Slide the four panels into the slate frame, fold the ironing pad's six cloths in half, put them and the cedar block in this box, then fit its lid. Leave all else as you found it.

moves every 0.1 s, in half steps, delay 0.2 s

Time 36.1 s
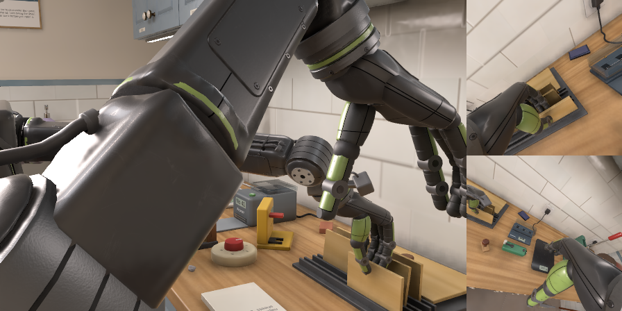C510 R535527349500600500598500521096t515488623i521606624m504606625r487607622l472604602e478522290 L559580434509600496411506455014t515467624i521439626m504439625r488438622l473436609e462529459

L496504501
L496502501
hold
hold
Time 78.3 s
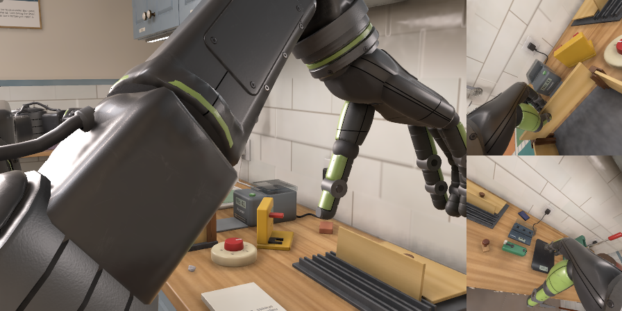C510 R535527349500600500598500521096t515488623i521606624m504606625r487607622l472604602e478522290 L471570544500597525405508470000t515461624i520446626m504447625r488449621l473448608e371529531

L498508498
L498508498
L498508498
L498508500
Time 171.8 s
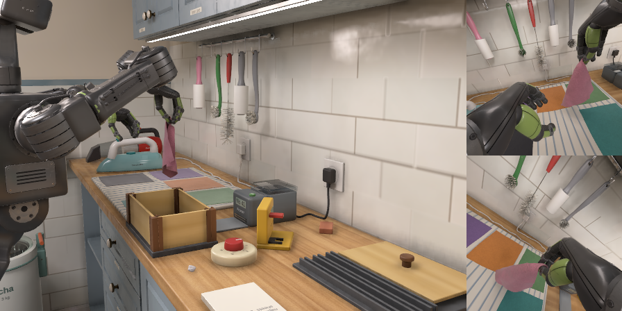C510 R445534625510599506589488544000t517545621i521557625m504557624r488553622l472555610e451493540 L404548648539587471418519446044t515483624i521424626m504424625r487423622l473421609e292528637

R493498509502474500500 L484504541513518508500t500495500i500503500m500502500
R493498509500476500500 L482502539515518508500t500499500i500501500m500501500r500502500l500502500
R491498507500476500500 L482502539515518508500t501493499i500504499m500502499
R491498507502474500500 L482502539514516510500t500499500i500501500m500501500r500502500l500502500
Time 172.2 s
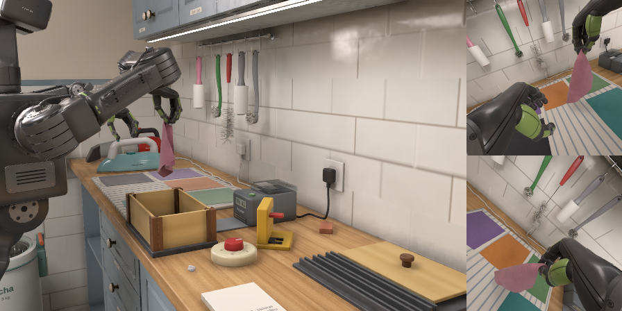C510 R444534627509599508580488559000t517545621i521557625m504557624r488553622l472555610e453494538 L401549656531592474411518458039t515480624i521426626m504425625r487425622l473423609e294528638

R491498509502474500500 L482502539514516510500t500496500i500503500m500501500
R493498509502474500500 L484502539515518508500t500502500i500499500m500499500l500502500e516494510
R493498509502474500500t501512495 L484502539515518508500t500501500i500500501m500501500r500501500
R493498509502476500500 L482500539514518510500t500501500i500500501m500500501r500501500
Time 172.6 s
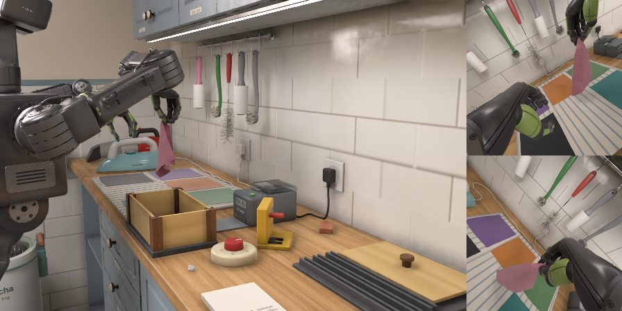C510 R442534630508599510567487573000t516546621i521557625m504557624r488553622l472555610e456496537 L397550666522596481405516472034t515477624i521429625m504427625r488427622l473425609e297528640

R491498509502476500500 L482502539514518510500t500494499i500504499m500502500r500501500
R491496509502474500500 L484502539515516508500t500499500i500502499m500503500r500502500l499502500
R493498507502474498500 L482502539515516508500t500496499i500504499m500502499
R493498507502476500500 L482502539513518508500t500502501i500499501
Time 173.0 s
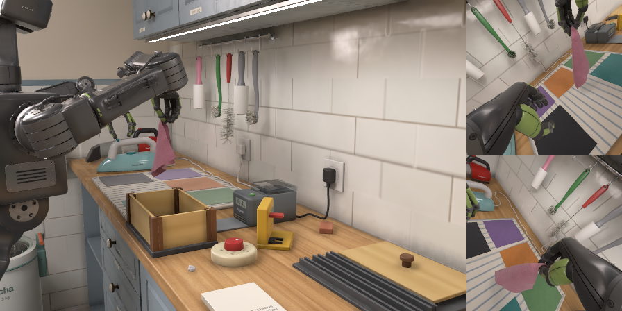C510 R440534633506599512552486584000t516546621i521557625m504557624r488553622l472555610e458498536 L393551675514598489402512487031t515475624i521430625m504428625r488428622l473426609e301528642

R493496507500478500500 L485500535511516508500t500496500i500502500m500501500l500501500
R495496507500482500500 L488500526511512506500t500502500i500499500m500499500r500501500
R494498503502486500500 L491500518509508505500t500501500m500501500
R496498501502490500500 L492500511505506503500
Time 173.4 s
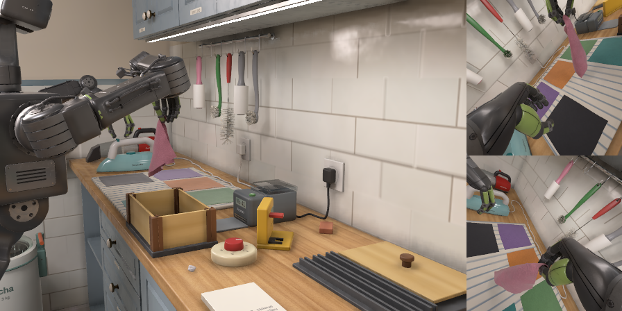C510 R439534636505599514535486593000t516546621i521557625m504557624r488553622l472555610e459500536 L389553685507600498400507501028t515474624i521432625m504429625r488430622l472428609e306527643

L497498505502504502500
hold
R499498496
hold
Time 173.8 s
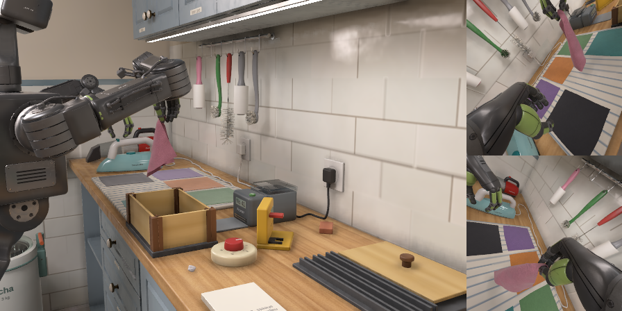C510 R438534636504599514531485594000t516546621i521557625m504557624r488553622l472555610e459501536 L388553687505600500400505504031t515476624i521431625m504430625r488430622l472428609e307527644

R499498496
hold
hold
hold
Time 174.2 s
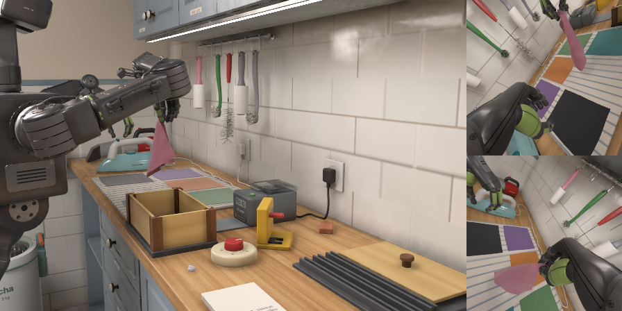C510 R438534636504599514531485594000t516546621i521557625m504557624r488553622l472555610e459501536 L388553687505600500400505504031t515476624i521431625m504430625r488430622l472428609e307527644

hold
hold
hold
hold
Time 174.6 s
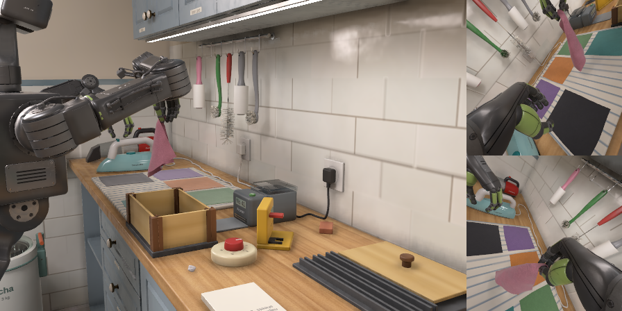C510 R438534636504599514531485594000t516546621i521557625m504557624r488553622l472555610e459501536 L388553687505600500400505504031t515476624i521431625m504430625r488430622l472428609e307527644

hold
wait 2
R505498493500500498500
R512500488497500496500 L499496496
R519502481497500494500
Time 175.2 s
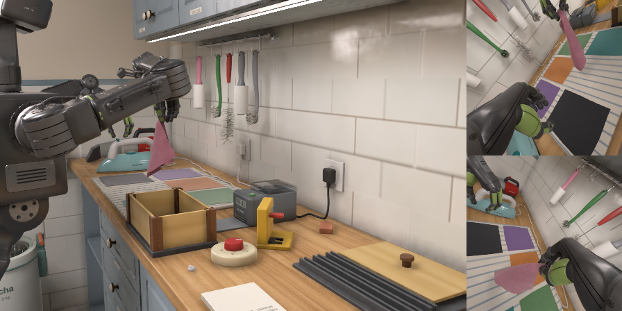C510 R438534636505599514531485594000t516546621i521557625m504557624r488553622l472555610e460500536 L388553687505600500400505504031t515476624i521431625m504430625r488430622l472428609e307527644

R526504476499500492500
R536506470498502490500
R539508467496502490500
R539508467496502490500
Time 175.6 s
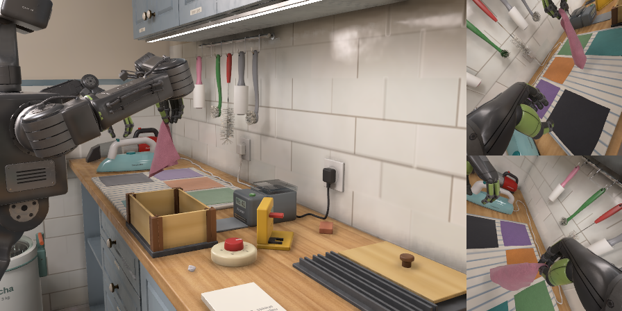C510 R446536631512599512531485594000t516546621i521557625m504557624r488553622l472555610e463500532 L388553687505600500400505504031t515476624i521431625m504430625r488430622l472428609e307527644

R536510470496502488500
R521520476496502488500
R502528486496500488500
R481530497497500492500
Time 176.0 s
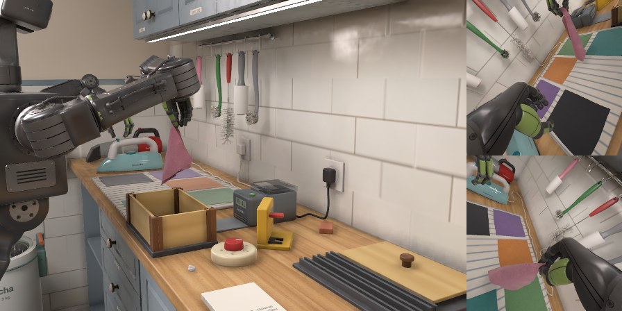C510 R452538626519598510531485594000t516546621i521557625m504557624r488553622l472555610e466500527 L388553687505600500400505504031t515476624i521431625m504430625r488430622l472428609e307527644

R466526505497500494500
R455516509
R451508512
R449504512500498500500
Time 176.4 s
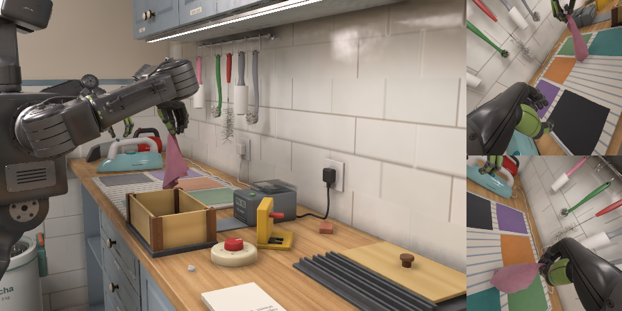C510 R446544627523597507530486594000t516546621i521557625m504557624r488553622l472555610e463501531 L388553687505600500400505504031t515476624i521431625m504430625r488430622l472428609e307527644

R449504512
R451508512502498500500
R451516512
R453522510500498500500
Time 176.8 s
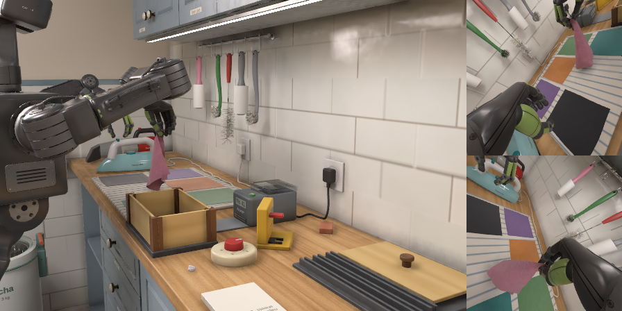C510 R435546631523597508529485595000t516546621i521557625m504557624r488553622l472555610e458501538 L388553687505600500400505504031t515476624i521431625m504430625r488430622l472428609e307527644

R453522510500496500500e479528532
R455524511e481542533
R457524511e477534532
R461520508
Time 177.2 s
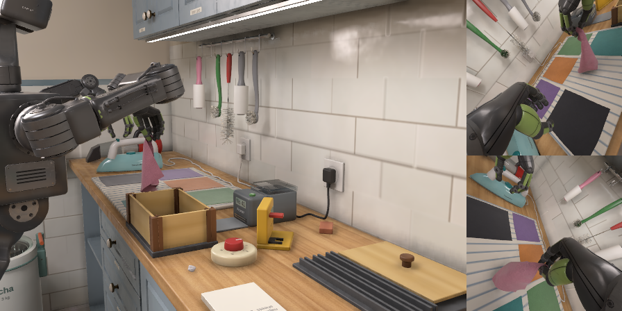C510 R423552634523597508527486595000t516546621i521557625m504557624r488553622l472555610e453506544 L388553687505600500400505504031t515476624i521431625m504430625r488430622l472428609e307527644

R466518505500498500500
R476512504
R484506503
hold
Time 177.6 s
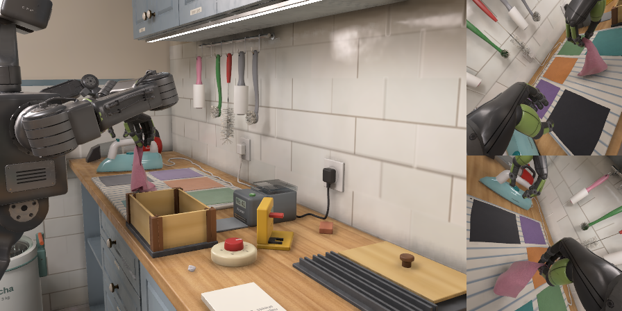C510 R417556636523597508526486596000t516546621i521557625m504557624r488553622l472555610e449508548 L388553687505600500400505504031t515476624i521431625m504430625r488430622l472428609e307527644

hold
R499498496
hold
hold
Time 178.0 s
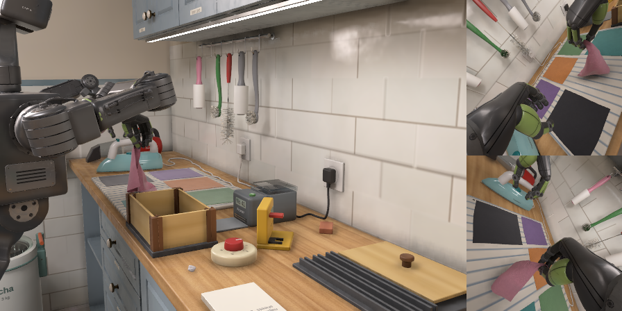C510 R416556636523597508526486595000t516546621i521557625m504557624r488553622l472555610e449509549 L388553687505600500400505504031t515476624i521431625m504430625r488430622l472428609e307527644

hold
hold
hold
hold
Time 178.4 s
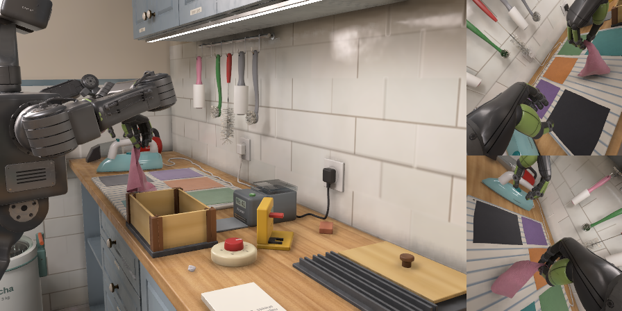C510 R416557636523597508526486596000t516546621i521557625m504557624r488553622l472555610e448509549 L388553687505600500400505504031t515476624i521431625m504430625r488430622l472428609e307527644

hold
hold
hold
hold
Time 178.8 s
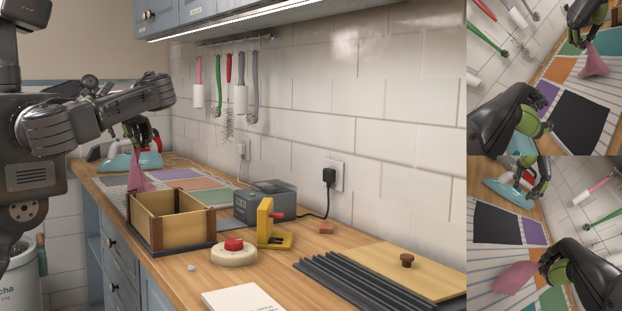C510 R416557636523597508526486596000t516546621i521557625m504557624r488553622l472555610e448509549 L388553687505600500400505504031t515476624i521431625m504430625r488430622l472428609e307527644

hold
hold
hold
hold
hold
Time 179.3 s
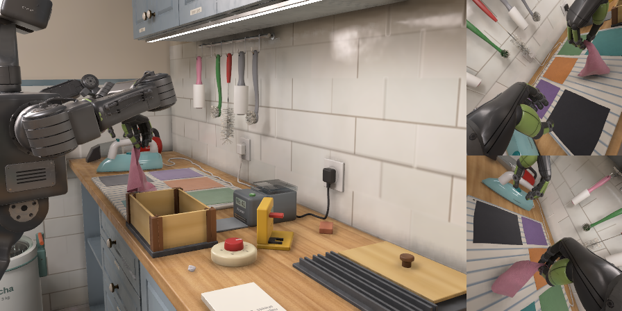C510 R416557636523597508526486596000t516546621i521557625m504557624r488553622l472555610e448509549 L388553687505600500400505504031t515476624i521431625m504430625r488430622l472428609e307527644

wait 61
R501496496
R503490495
R507484495
R513474494
R519464493
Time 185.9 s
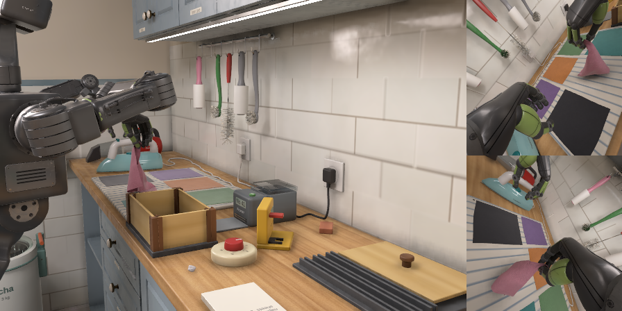C510 R417555636523597508526486596000t516546621i521557625m504557624r488553622l472555610e449508548 L388553687505600500400505504031t515476624i521431625m504430625r488430622l472428609e307527644

R525456492502502500500
R529452491
R529448489500502502500
R531450489500502500500
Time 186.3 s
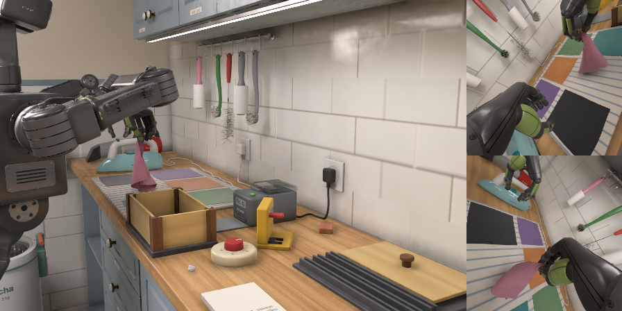C510 R421548635523597509527485595000t516546621i521557625m504557624r488553622l472555610e451504545 L388553687505600500400505504031t515476624i521431625m504430625r488430622l472428609e307527644

R534460482
R537472476500504498500
R539482467
R543490463500504498500
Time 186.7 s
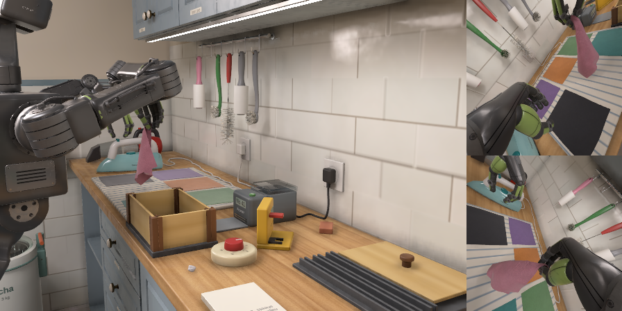C510 R429539633524597509528485595000t516546621i521557625m504557624r488553622l472555610e455500540 L388553687505600500400505504031t515476624i521431625m504430625r488430622l472428609e307527644

R546494460500504498500
R544494461500504498500
R544494461500504498500
R544494461498504498500
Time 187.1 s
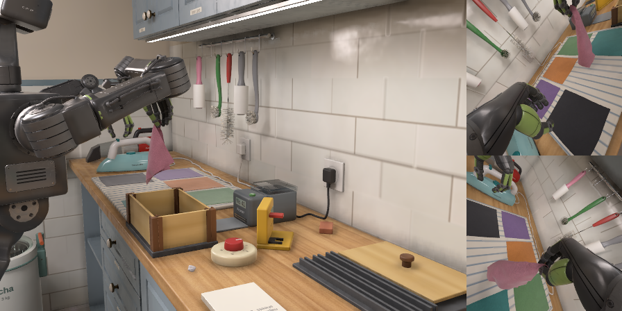C510 R438537625525596508531484594000t516546621i521557625m504557624r488553622l472555610e462499532 L388553687505600500400505504031t515476624i521431625m504430625r488430622l472428609e307527644

R544496461497504496500
R541498463499504496500
R535506468500504498500
R526516474
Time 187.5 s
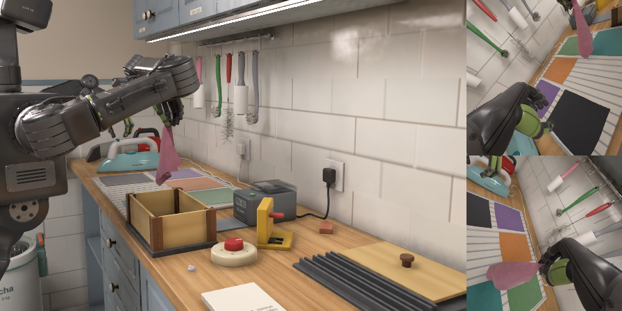C510 R449536617528596506533484593000t516546621i521557625m504557624r488553622l472555610e467499524 L388553687505600500400505504031t515476624i521431625m504430625r488430622l472428609e307527644

R512528484
R503532491
R499528494
R497518496
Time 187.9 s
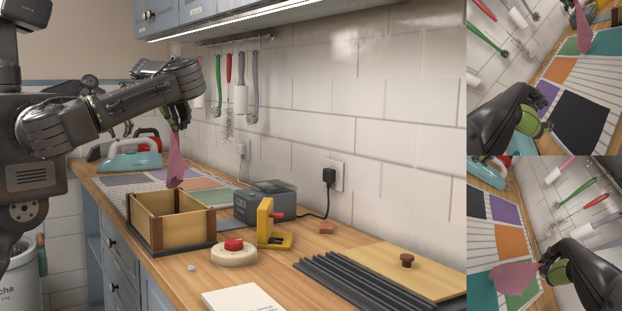C510 R452541613528596506534485593000t516546621i521557625m504557624r488553622l472555610e470502521 L388553687505600500400505504031t515476624i521431625m504430625r488430622l472428609e307527644

R497508496
hold
hold
hold
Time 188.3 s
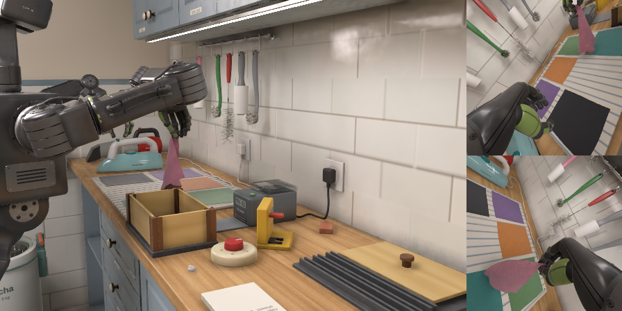C510 R452545613528596505534485593000t516546621i521557625m504557624r488553622l472555610e471503521 L388553687505600500400505504031t515476624i521431625m504430625r488430622l472428609e307527644

hold
hold
hold
hold
